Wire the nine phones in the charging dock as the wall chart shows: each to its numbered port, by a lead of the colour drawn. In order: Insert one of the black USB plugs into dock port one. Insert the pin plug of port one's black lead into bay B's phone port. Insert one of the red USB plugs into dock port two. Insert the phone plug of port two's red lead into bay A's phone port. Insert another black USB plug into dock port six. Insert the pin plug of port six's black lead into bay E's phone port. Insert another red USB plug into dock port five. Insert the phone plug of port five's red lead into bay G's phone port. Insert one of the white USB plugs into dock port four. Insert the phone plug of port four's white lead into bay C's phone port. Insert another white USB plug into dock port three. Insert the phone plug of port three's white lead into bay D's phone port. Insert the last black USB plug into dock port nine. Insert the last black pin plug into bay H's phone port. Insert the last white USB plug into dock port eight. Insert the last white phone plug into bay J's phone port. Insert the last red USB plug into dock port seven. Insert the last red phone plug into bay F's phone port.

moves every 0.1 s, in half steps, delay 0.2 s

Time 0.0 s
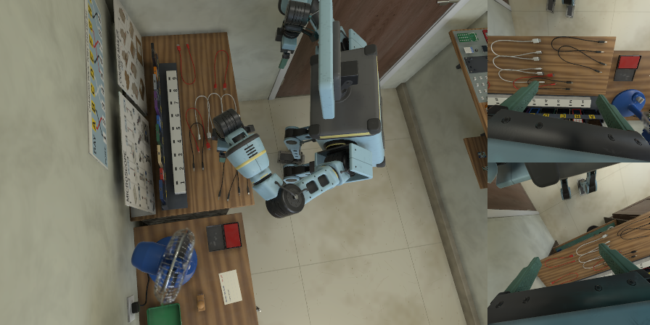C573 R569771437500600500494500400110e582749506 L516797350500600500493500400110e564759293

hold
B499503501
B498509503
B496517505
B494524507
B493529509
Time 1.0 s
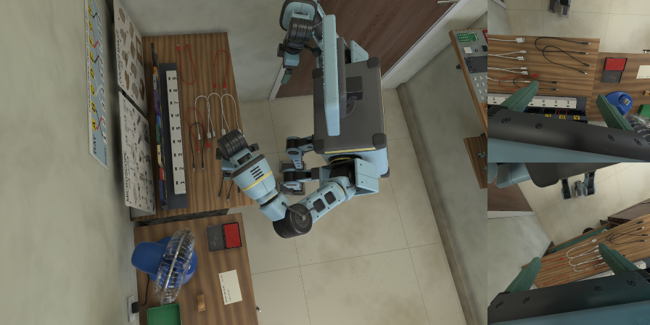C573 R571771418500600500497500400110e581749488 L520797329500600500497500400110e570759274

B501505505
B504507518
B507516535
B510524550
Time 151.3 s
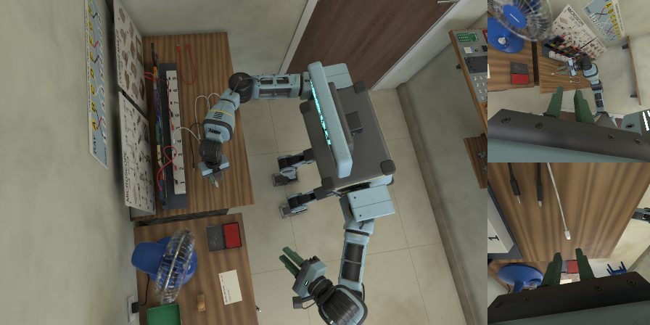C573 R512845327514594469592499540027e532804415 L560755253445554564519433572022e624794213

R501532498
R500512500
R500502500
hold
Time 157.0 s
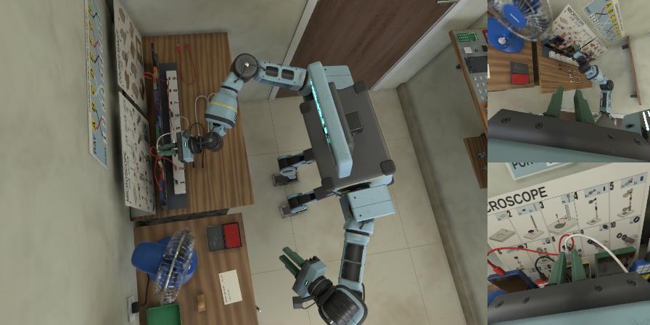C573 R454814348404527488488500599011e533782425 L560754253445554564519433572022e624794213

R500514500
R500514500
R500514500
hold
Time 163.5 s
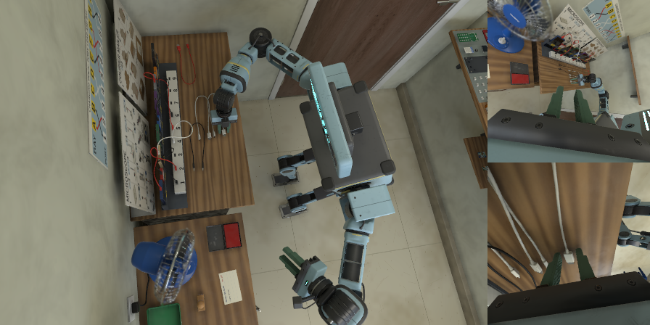C573 R519859389505596473598500518028e553804472 L560754253445554564519433572022e624794213

hold
R500502500500500500472
R501500498
hold
hold
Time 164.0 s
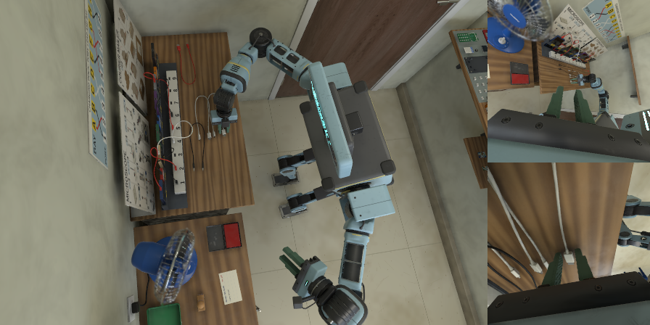C573 R519859389505596473598500518015e554804472 L560755253445554564519433572022e624794213

hold
R498502499
hold
hold
R498474499e499486502
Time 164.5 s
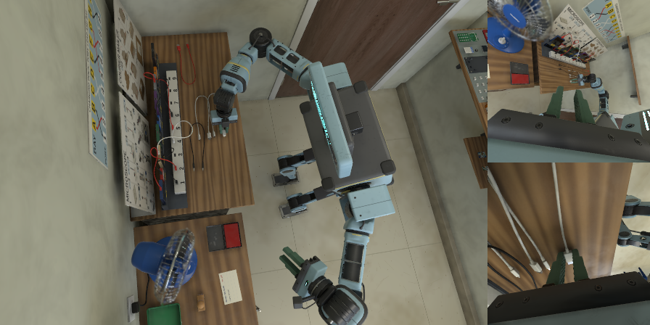C573 R519859389505596473598500518015e553804472 L560755253445554564519433572022e624794213

R497444496e496470500
R497412496
R498394495499500502500
R494376495497502514500
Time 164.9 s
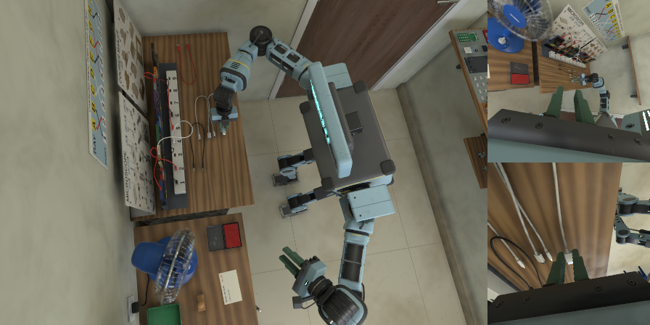C573 R518848389504596473598500518015e553799472 L560755253445554564519433572022e624794213

R490366493495506527500
R486366493493510544500e511446510
R480368490489512560500
R479370489489514569500
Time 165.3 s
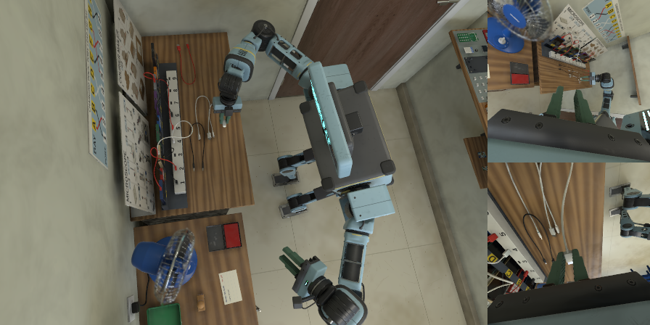C573 R516820388484594470597520513015e553789473 L560755253445554564519433572022e624794213

R479372489488516570500
R481372488485512569500
R483368489482508570500e512472504
R485366490479506570500e514478512
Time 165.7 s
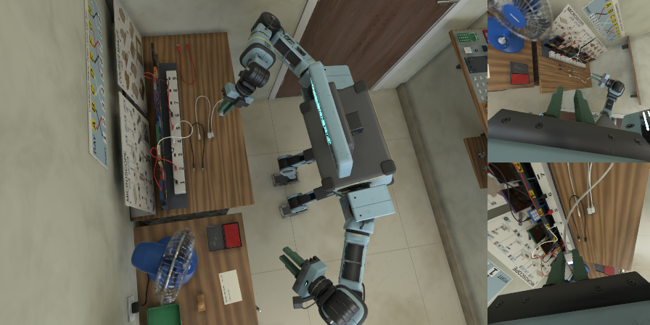C573 R512792385437571467575566500015e556782475 L560755253445554564519433572022e624794213

R486366488477504571500e510486507
R488368489475500570500
R492370485475498570500
R498386465478498565500
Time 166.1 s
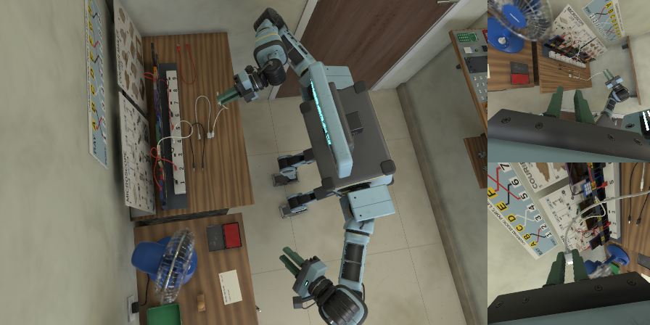C573 R509763383411524462532594486015e558779476 L560754253445554564519433572022e624794213

R505408437481498558500
R510452411487500538500e438486416
R511494396493500517500
R512516394
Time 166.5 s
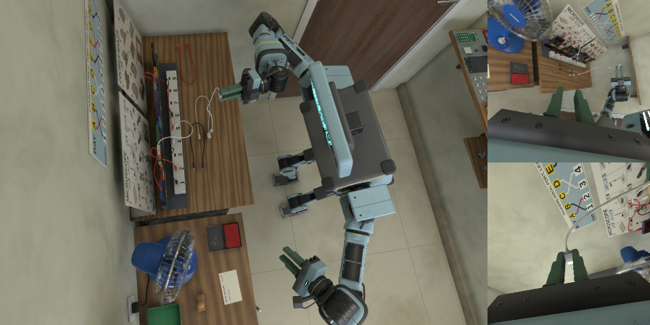C573 R510744371410482460493596473015e549778466 L560755253445554564519433572022e624794213

R512524403
R511522422
R508516446e481494441
R506508471
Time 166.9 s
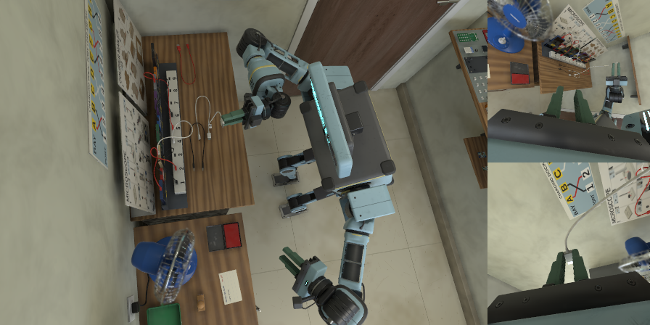C573 R512748351410480461491596472015e538776444 L560755253445554564519433572022e624794213

hold
hold
hold
hold
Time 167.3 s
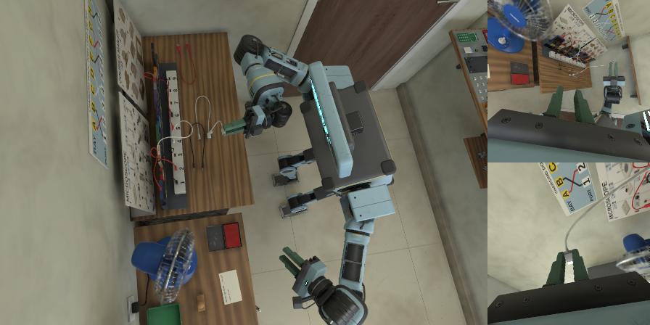C573 R513749347410480461491596472015e537775440 L560755253445554564519433572022e624794213

hold
hold
hold
hold
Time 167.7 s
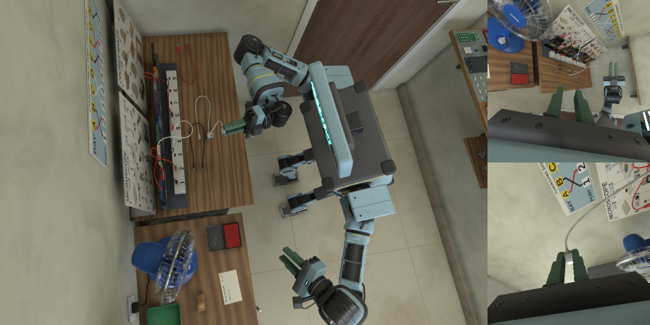C573 R513749347410480460491596472015e537775440 L560755253445554564519433572022e624794213

hold
hold
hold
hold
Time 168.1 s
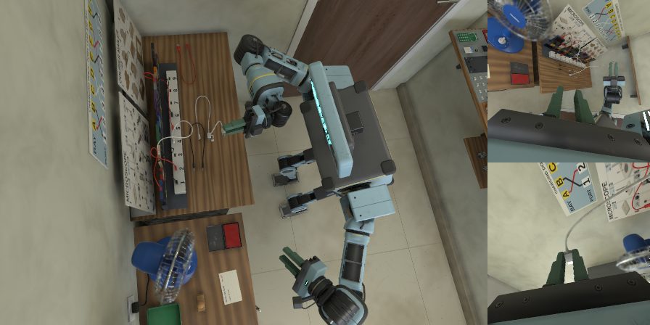C573 R513749347410481460491596472015e537775440 L560755253445554564519433572022e624794213

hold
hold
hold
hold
